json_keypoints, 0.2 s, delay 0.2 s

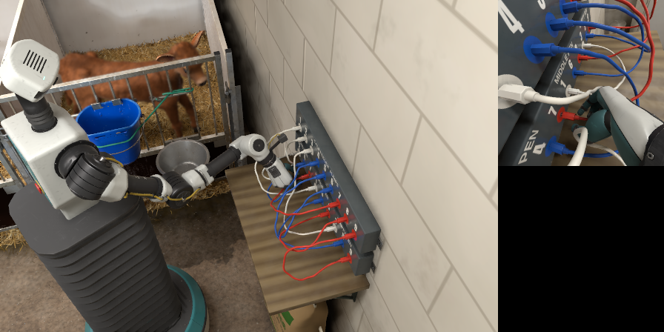R 642 -323 77, 72 -7 -69, -41 -84 -35, 10, tips 15 28 124, 15 63 125, 7 43 75, -10 40 66, -22 40 59. Base. Camera -142 -1088 1350, 40 54 -74, 76 -64 -5
{"arm": {"points": [555.4, -315.3, 159.6, 648.3, -310.8, 82.5, 636.1, -336.0, 72.1], "thumb": [15.4, 28.4, 124.5], "index": [15.5, 63.3, 124.9], "middle": [6.7, 43.3, 74.6], "ring": [-9.7, 40.1, 65.9], "little": [-21.7, 39.7, 58.8]}, "base": [0.0, 0.0, 0.000]}

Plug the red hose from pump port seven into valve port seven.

{"arm": {"points": [553.8, -315.5, 158.4, 645.9, -312.9, 80.6, 636.5, -333.0, 72.4], "thumb": [14.9, 33.7, 124.4], "index": [15.5, 60.2, 124.8], "middle": [6.6, 43.3, 74.6], "ring": [-9.8, 40.1, 66.0], "little": [-20.7, 38.6, 59.7]}, "base": [0.1, -0.1, 0.000]}
